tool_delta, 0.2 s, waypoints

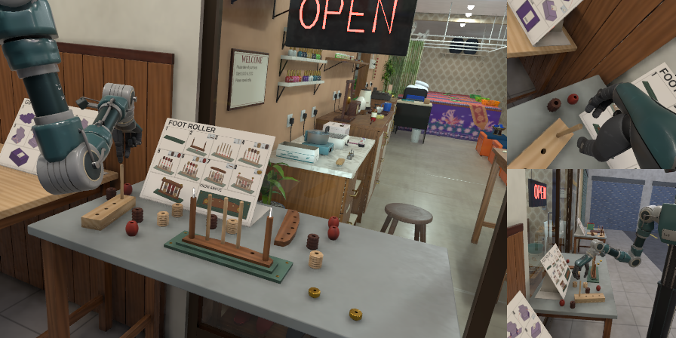R -377 330 1141, 0 100 1, -11 -1 99, 40, tips 15 20 124, 24 74 125, 6 74 125, -10 40 66, -21 39 59. Base. Camera 504, 3 28 96, 100 -9 0

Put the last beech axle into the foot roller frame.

R501501522500500500493t500505500i500496500m500495500r500500500l500500499 B500500500
